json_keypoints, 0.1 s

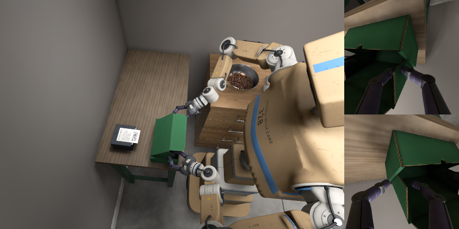R 431 -168 958, 74 42 -53, -34 91 25, 48, tips 0 -35 145, 0 30 147. L 433 41 959, 73 -43 -54, 35 90 -25, 0, tips 0 5 145, 0 -9 146. Base. Camera 430 305 1856, 2 -49 -87, -100 -9 3
{"right": {"points": [342.7, -218.2, 1021.3, 442.6, -199.0, 949.2, 419.8, -137.3, 966.0], "thumb": [0.0, -34.5, 145.3], "index": [0.0, 30.0, 147.0]}, "left": {"points": [345.3, 92.7, 1023.1, 436.1, 50.2, 956.3, 429.1, 32.2, 961.3], "thumb": [0.0, 5.4, 144.8], "index": [0.0, -8.6, 146.4]}, "base": [0.0, 0.0, 0.000]}

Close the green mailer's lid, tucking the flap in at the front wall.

{"right": {"points": [341.7, -218.2, 1022.1, 441.6, -199.0, 950.0, 418.9, -137.4, 966.8], "thumb": [0.0, -32.6, 146.4], "index": [0.0, 31.4, 146.8]}, "left": {"points": [345.8, 92.3, 1022.5, 436.5, 49.5, 955.9, 429.5, 31.5, 960.8], "thumb": [0.0, -8.1, 138.3], "index": [0.0, 16.3, 132.4]}, "base": [-0.2, 0.0, 0.000]}
